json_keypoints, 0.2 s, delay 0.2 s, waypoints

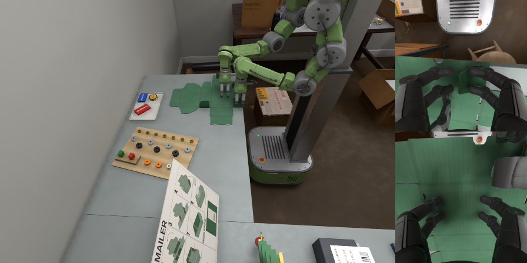R 424 -26 16, 1 0 -100, 1 100 0, 70, tips 18 -43 145, 18 44 145, -18 43 145, -18 -43 145. L 340 58 21, 0 -14 -99, 0 99 -14, 25, tips 18 21 131, 18 -21 131, -18 -21 131, -18 22 131. Base. Camera 450 1085 852, 11 -67 -73, -99 -7 -8
{"right": {"points": [423.1, -26.3, 136.0, 423.9, -71.0, 15.8, 424.8, 19.1, 16.2], "thumb": [18.5, -42.6, 145.4], "index": [18.4, 43.5, 144.9], "middle": [-18.4, 42.9, 145.1], "ring": [-18.4, -42.9, 144.9]}, "left": {"points": [339.5, 75.3, 139.6, 339.9, 80.8, 17.6, 339.7, 35.9, 24.0], "thumb": [18.5, 20.6, 130.9], "index": [18.4, -20.7, 130.8], "middle": [-18.4, -20.7, 130.8], "ring": [-18.4, 21.9, 130.8]}, "base": [0.0, 0.0, 0.000]}

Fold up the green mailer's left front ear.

{"right": {"points": [422.8, -26.3, 123.5, 422.6, -71.8, 3.4, 422.6, 19.3, 3.5], "thumb": [18.5, -43.0, 145.6], "index": [18.4, 45.5, 147.0], "middle": [-18.4, 43.0, 145.2], "ring": [-18.4, -33.8, 146.1]}, "left": {"points": [353.0, 126.5, 189.8, 353.3, 132.3, 67.7, 353.1, 86.6, 74.3], "thumb": [18.4, 21.2, 129.9], "index": [18.4, -21.5, 130.4], "middle": [-18.4, -21.4, 130.4], "ring": [-18.4, 22.0, 130.8]}, "base": [0.0, -0.3, 0.000]}
